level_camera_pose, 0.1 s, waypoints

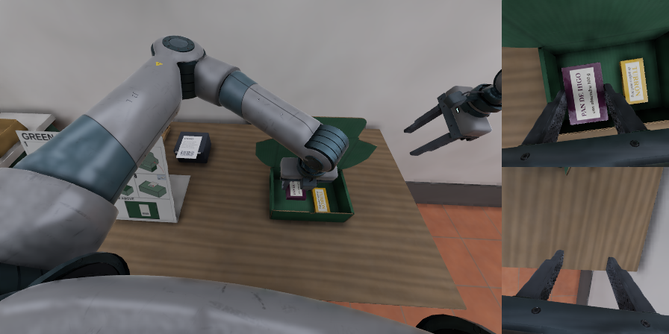R 512 440 415, -6 97 25, 5 -25 97, 70. L 140 524 300, 1 97 24, 100 0 -5, 60. Base. Head 9 54. Camera 639, 0 81 58, 100 0 0
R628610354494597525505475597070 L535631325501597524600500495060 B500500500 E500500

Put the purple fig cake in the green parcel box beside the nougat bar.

R628610354495597526506475597070 L535636325501597524600500495054
